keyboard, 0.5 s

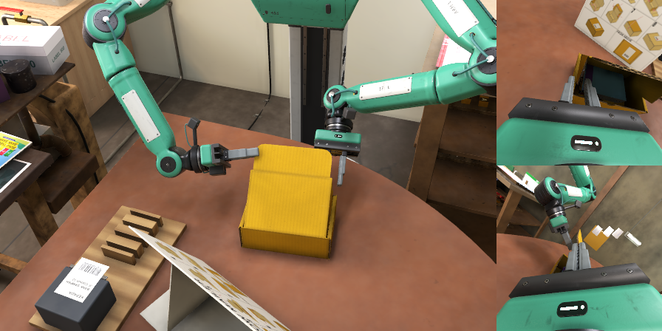R -40 816 953, 99 -14 -7, -15 -75 -64, 2. L 148 884 913, -17 52 -84, -98 -8 15, 20. Base. Camera 1011, -5 67 74, 100 7 0

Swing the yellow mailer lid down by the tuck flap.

R> d2 f11 w8 k18 j4 x2 L> d42 r43 w31 i7 e18 l13
